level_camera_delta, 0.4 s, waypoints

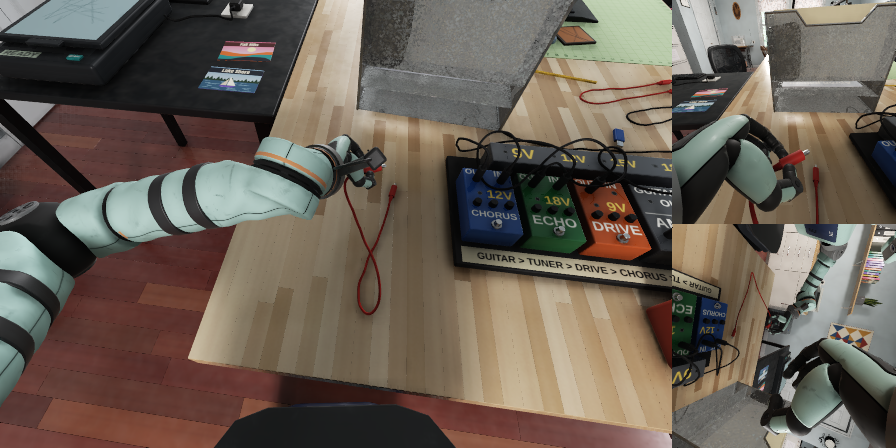R 411 173 317, -24 64 73, -95 0 -32, 14, tips 14 21 91, 14 58 92, 5 37 62. L 55 358 324, 65 74 14, 21 0 -98, 3, tips 15 -28 90, 15 -48 92, 5 -38 53. Base. Head -1 44. Camera 473, 0 84 54, 100 0 0

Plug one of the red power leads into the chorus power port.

R500500500500500500501t500500500i500500500m500500499 L549440433528527523498t501496499i501505497m500500500 B500500500
